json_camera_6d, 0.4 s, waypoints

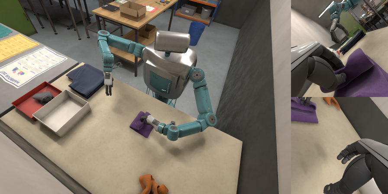R -254 -52 997, -7 64 76, -2 76 -64, 67, tips 15 6 124, 22 88 125, 4 88 126. L -6 167 930, -55 23 80, 64 73 23, 6, tips 14 -41 121, 21 -61 125, 5 -62 125. Base. Camera 1684, 7 -61 -79
{"right": {"position": [-0.254, -0.052, 0.997], "rotation": [0.997, 0.059, 0.041, -0.019, 0.765, -0.644], "gripper": 0.067, "thumb": [0.015, 0.006, 0.124], "index": [0.022, 0.088, 0.125], "middle": [0.004, 0.088, 0.126]}, "left": {"position": [-0.006, 0.167, 0.930], "rotation": [0.536, -0.642, 0.549, 0.639, 0.733, 0.233], "gripper": 0.006, "thumb": [0.014, -0.041, 0.121], "index": [0.021, -0.061, 0.125], "middle": [0.005, -0.062, 0.125]}, "base": [0.000, 0.000, 0.000]}

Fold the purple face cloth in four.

{"right": {"position": [-0.255, -0.052, 0.997], "rotation": [0.997, 0.062, 0.039, -0.022, 0.765, -0.643], "gripper": 0.067, "thumb": [0.015, 0.006, 0.124], "index": [0.022, 0.088, 0.125], "middle": [0.004, 0.088, 0.126]}, "left": {"position": [0.000, 0.181, 0.939], "rotation": [0.534, -0.643, 0.549, 0.607, 0.744, 0.280], "gripper": 0.000, "thumb": [0.017, -0.055, 0.116], "index": [0.021, -0.047, 0.120], "middle": [0.005, -0.054, 0.122]}, "base": [0.000, 0.000, -0.001]}
